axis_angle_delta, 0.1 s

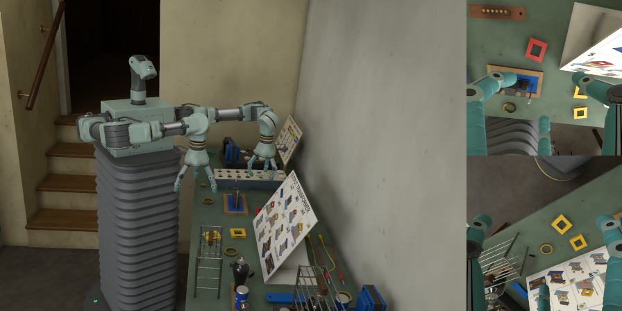R 449 57 1106, 0 0 -100, 0 100 0, 142, tips 0 -82 147, 71 41 147, -71 41 147. L 408 424 1065, 0 0 -100, 99 12 0, 83, tips 0 49 147, 43 -25 146, -43 -25 147. Base. Camera 1646 -660 1779, -75 55 -36, 57 82 8

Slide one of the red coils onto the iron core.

right position: 0.0 0.0 0.0; rotation: 0.65 -0.76 0.04 0.1
left position: 0.4 3.8 -0.2; rotation: 0.00 0.00 1.00 17.5; gripper: 8.3; index: 0.0 0.0 0.0; middle: 0.0 0.0 0.0
base: 0.0 0.0 0.0
